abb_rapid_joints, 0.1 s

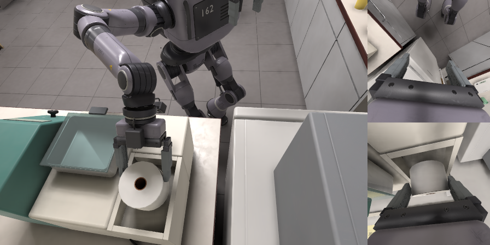R joints -37 128 31 69 93 -63 53, 564 -578 198, 46 -43 -78, 70 72 1, 93. L joints 135 -1 -93 75 -46 98 -103, 339 -47 257, 0 0 -100, 0 100 0, 94. Torso joints 276. Camera 793 -570 648, -51 26 -82, 59 80 -12
T_ROB_R: MoveAbsJ [-36.9,128.4,31.1,69.3,92.5,-63.3,53.1], vmax, fine, tool0;
T_ROB_R: g_MoveTo 92.7;
T_ROB_L: MoveAbsJ [134.6,-0.7,-93.4,74.9,-45.7,97.6,-102.6], vmax, fine, tool0;
T_ROB_L: g_MoveTo 94.0;
Set_torso [275.6];

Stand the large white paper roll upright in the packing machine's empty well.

T_ROB_R: MoveAbsJ [-36.9,127.0,29.9,72.7,90.3,-61.5,56.1], vmax, fine, tool0;
T_ROB_R: g_MoveTo 84.0;
T_ROB_L: MoveAbsJ [134.6,-0.6,-93.4,75.1,-45.7,97.6,-102.5], vmax, fine, tool0;
